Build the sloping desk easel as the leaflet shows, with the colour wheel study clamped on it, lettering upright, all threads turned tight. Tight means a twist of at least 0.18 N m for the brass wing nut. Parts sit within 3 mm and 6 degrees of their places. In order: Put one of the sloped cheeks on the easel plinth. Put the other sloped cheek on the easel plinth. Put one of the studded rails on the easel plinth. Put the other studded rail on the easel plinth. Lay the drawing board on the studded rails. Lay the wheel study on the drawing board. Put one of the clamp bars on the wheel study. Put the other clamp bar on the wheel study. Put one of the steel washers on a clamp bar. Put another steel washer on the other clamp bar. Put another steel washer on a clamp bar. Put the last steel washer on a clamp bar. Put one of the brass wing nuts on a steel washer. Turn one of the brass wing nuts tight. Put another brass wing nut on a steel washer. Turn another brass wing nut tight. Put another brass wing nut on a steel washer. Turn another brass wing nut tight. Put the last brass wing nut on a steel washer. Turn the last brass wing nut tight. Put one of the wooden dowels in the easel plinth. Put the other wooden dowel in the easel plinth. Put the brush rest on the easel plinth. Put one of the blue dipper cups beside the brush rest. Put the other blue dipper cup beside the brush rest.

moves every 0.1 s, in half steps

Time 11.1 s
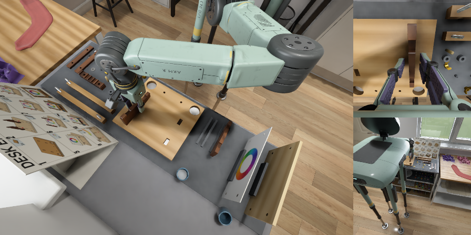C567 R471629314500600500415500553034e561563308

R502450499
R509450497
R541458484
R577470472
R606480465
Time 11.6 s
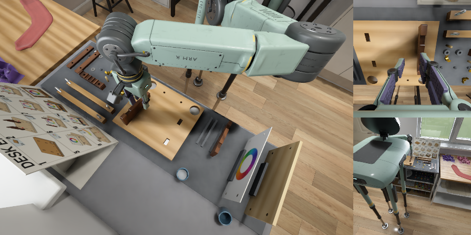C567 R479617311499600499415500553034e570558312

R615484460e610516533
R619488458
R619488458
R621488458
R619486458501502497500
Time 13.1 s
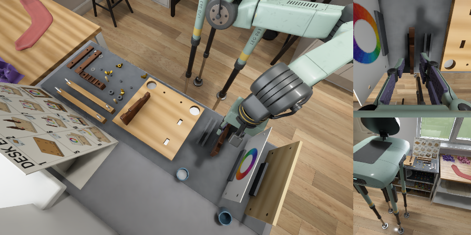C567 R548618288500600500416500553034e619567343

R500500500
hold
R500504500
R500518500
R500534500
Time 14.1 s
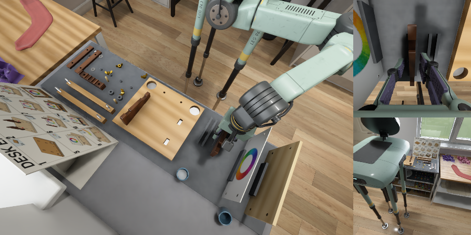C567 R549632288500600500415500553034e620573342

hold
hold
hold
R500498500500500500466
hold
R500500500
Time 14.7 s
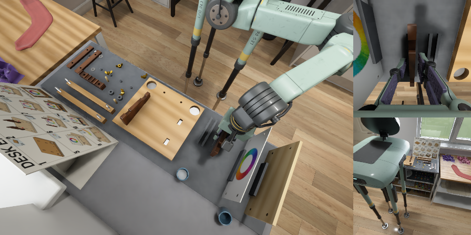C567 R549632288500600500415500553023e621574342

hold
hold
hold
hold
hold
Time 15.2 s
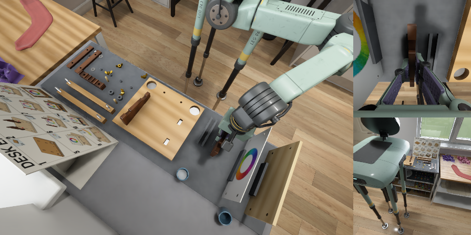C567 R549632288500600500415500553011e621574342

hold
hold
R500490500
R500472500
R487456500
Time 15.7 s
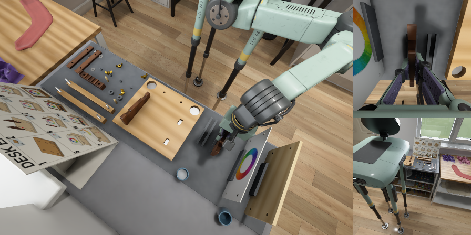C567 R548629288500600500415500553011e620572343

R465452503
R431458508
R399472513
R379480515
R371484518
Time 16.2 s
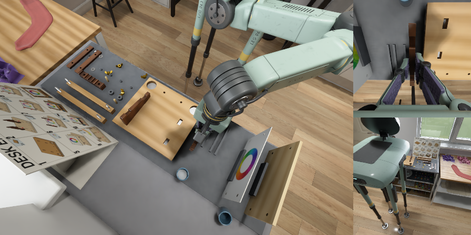C567 R526620290501600500415501553013e609565331

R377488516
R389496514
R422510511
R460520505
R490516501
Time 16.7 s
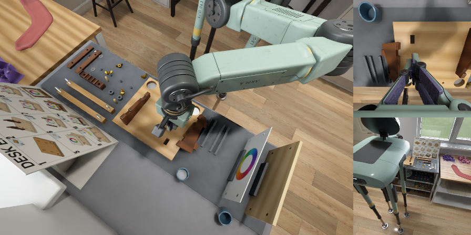C567 R505621293501600500415501553000e591562319

hold
hold
R522504497
R547510491
R579514484
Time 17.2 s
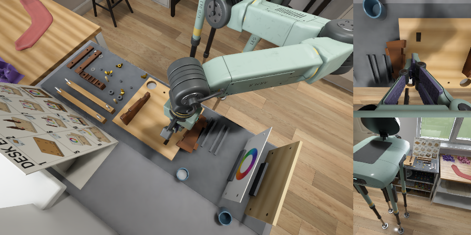C567 R511623292500600500415500553000e595563321

R599518482
R604524482
R594530484
R559536489
R528538495
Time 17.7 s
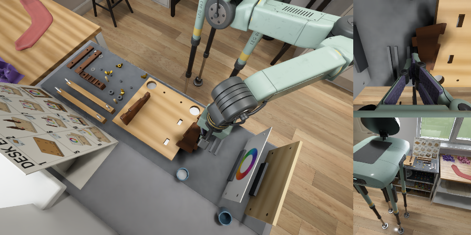C567 R533630288500600500415500553000e611569333

R506524498
hold
hold
hold
R500514500
R498526501
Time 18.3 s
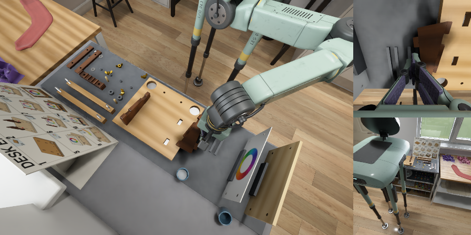C567 R533633288500600500415500553000e612570333

R496532501
R494526502
R493514504
R490504508
R488500508
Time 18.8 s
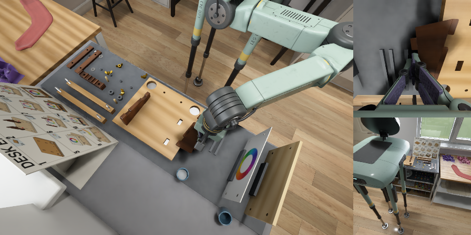C567 R532638289500600500415500553000e611573331

R488498508
R490498508
R489498506
R489498506
R489498506
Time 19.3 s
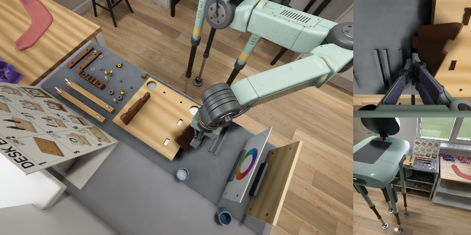C567 R529638291500600500415500553000e610572330

hold
hold
hold
R506482498499500498524
R511462494498500494500
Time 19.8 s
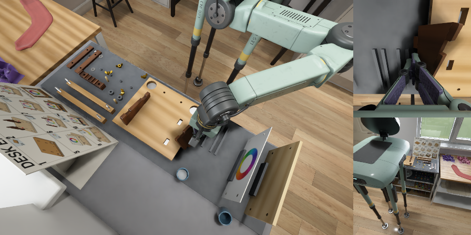C567 R528637291501600500415501553000e609571330

R510436492491500484500
R499426498482500470500
R460436518470502453500e403416456
R421458535464502442500e348434424
R403478543464502442500e313446421
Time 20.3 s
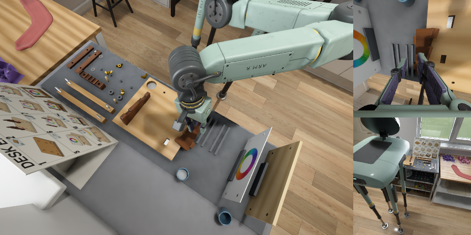C567 R522622294530593481421536550024e591554322

R412490540469500451500e319458442
R453508522481500468500
R492522501491500484500
R508522493
hold
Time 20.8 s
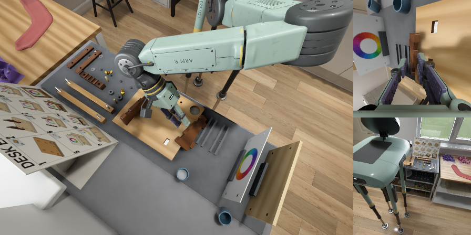C567 R511624298553578467434562542024e565550314

hold
hold
R487508485495500491500
R473514469488500483500
R468520462487500479500
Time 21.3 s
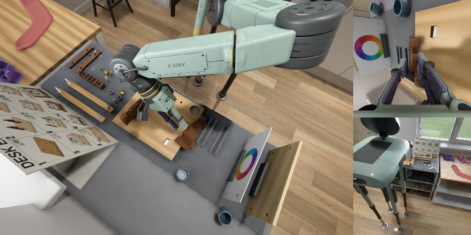C567 R509625295557574464438568540024e559551312

R477522461487500481500
R495520472490500489500
R510520480
R519520487
R518518490
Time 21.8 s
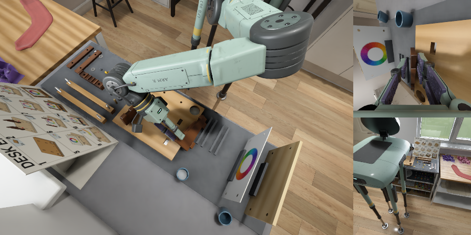C567 R508631288564566460445575535024e552555310

R511512494500500500500
hold
hold
hold
R500500500500500500476
hold
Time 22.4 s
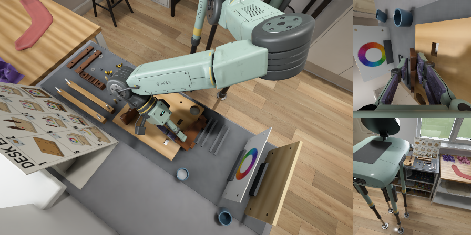C567 R509632287564566460445575535022e553555310

hold
hold
hold
hold
hold
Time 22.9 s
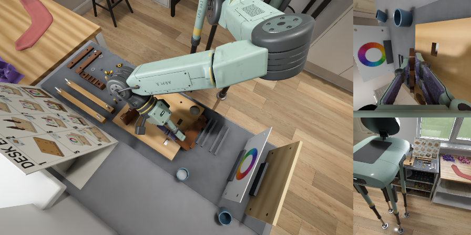C567 R509632287564566460444575535011e553555310

hold
R500490500
R499472498
R495456497508500510500
R488450496520500529500
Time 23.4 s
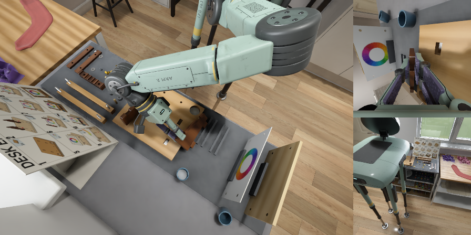C567 R509627287562568461443573536011e555552311

R478450491532500551500
R465452484544500568500e608524513
R458458480546500573500
R456464477544498570500
R465486482532500553500
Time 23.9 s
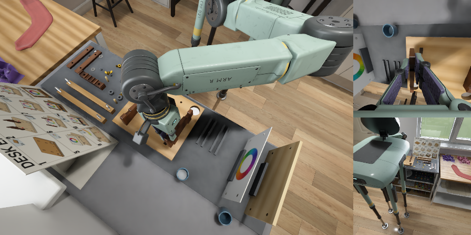C567 R500615283514599492416516552011e578559314

R480514490518500530500
R493526498506500513500
R498516501
R500504500501500502500
hold
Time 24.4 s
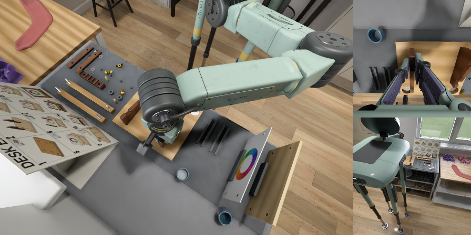C567 R498618282500600500415500553011e582565313

R500500500
R500504500
R501516502503500501500
R501524502
R500524500
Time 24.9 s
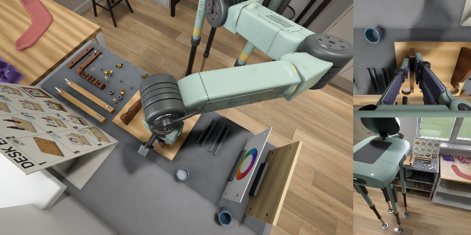C567 R498621282499600501415499553011e583567313

R500520500
R500516500
R500510500
hold
hold
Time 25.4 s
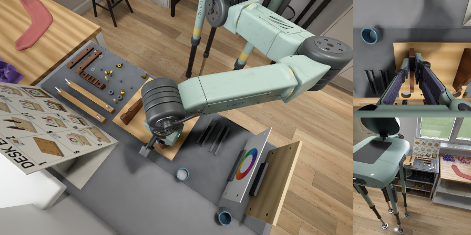C567 R498624282499600501415499553011e583568313

R500508500502500499519
hold
hold
hold
hold
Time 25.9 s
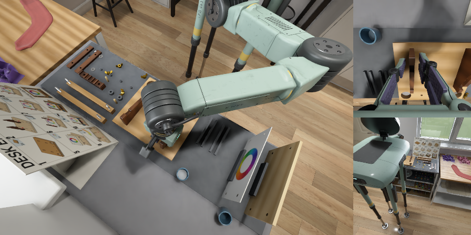C567 R498625282499600501415499553030e583569313

hold
hold
hold
R500480500500500500506
R500462500
R498448501500504500500
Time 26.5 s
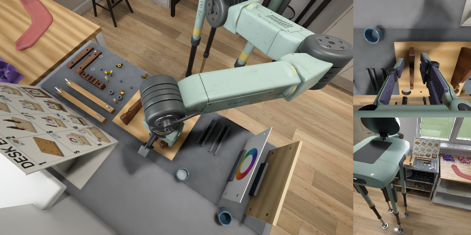C567 R498619282499600501415499553036e583567313

R489450506500508500500
R458466527500518500500
R425486546500530500500
R401502563500544500500
R393508565498552501500
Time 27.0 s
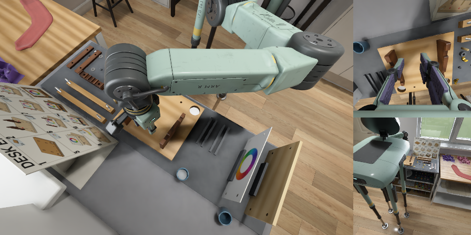C567 R481614292499600501432499574036e572563310

R388512569498560501500
R388512569500564500500
R388512569501566502500
R392510568499568503500
R389510571499570503500
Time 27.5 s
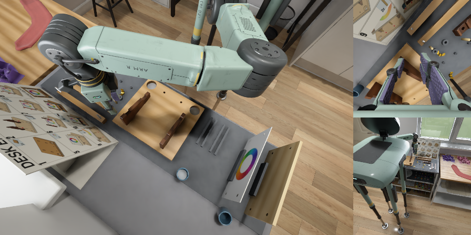C567 R452617310500600501486499599036e545566306

R389510571498570501500e383520509
R388512569500566500500
R388512569501562502500
R390510568499554503500
R396512566499548503500
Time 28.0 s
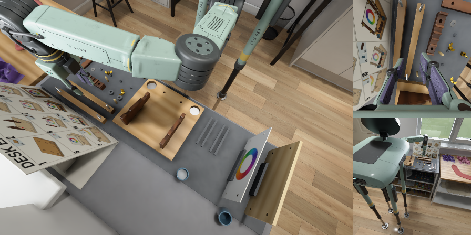C567 R423620328500600500540499592036e514570312

R420526550498536501500
R449540530501522502500
R477546512501510502500
R494540502
R500524500
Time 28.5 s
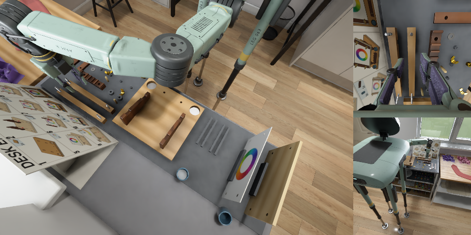C567 R413629334501600500553499585036e501575317

R499508498
hold
hold
hold
R500520500
R500540500
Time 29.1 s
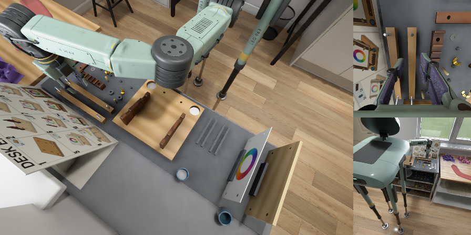C567 R413632334500600500553500585036e502576316

R502550499
R502542499
R500526500
hold
hold
R500500500
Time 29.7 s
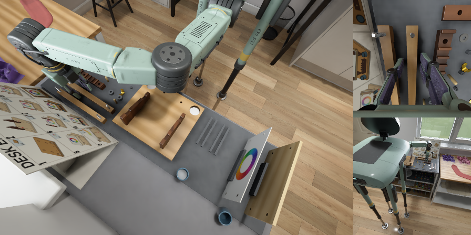C567 R413639334500600500553500585036e502580316

R500500500500500500464
hold
hold
hold
hold
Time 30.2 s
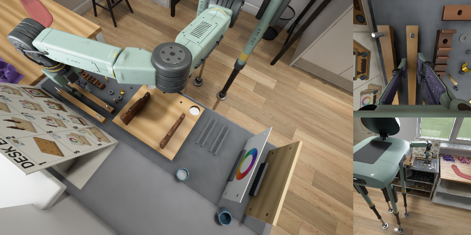C567 R413640334500600500553500585020e502580316

hold
hold
hold
R500498500
R500482500
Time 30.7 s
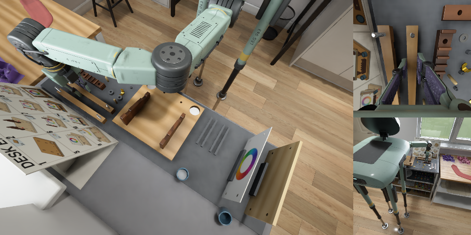C567 R413639334500600500553499585019e502580316

R500464500
R500452500
R500446500498500501500
R500430500496500501500
R507418496494500502500
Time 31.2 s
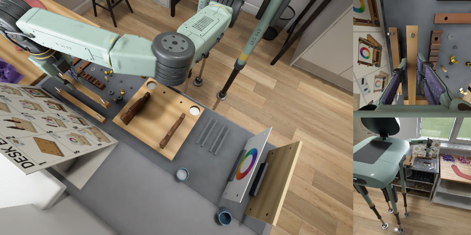C567 R413624334499600499553502585019e502574317

R536420482493500504500
R569440467493500504500
R592466455491500505500
R603484449491500505500
R608492445489500506500e619498465
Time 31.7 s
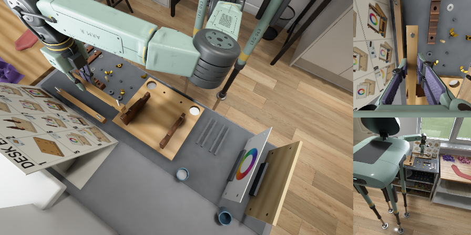C567 R434613324493599490553512584019e522565310

R606494446491500505500
R609496447491500505500
R611496446489500504500
R611494446491500503500
R607494448492500503500
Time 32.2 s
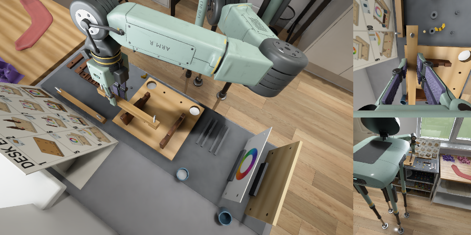C567 R462611310488597481552522582019e555565306

R592504453495500504500
R571516460494500502500
R539526472
R511530484
R500522494500500500500
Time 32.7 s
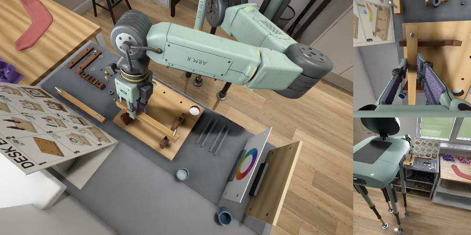C567 R474617302487597479552525582019e572570308

hold
R500500500
hold
R498502501
R497512497
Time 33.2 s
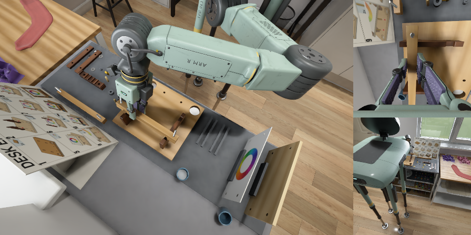C567 R474617302486597478552526582019e572571308

R496522495
R498526494
R498522494
R499516496
R497512497
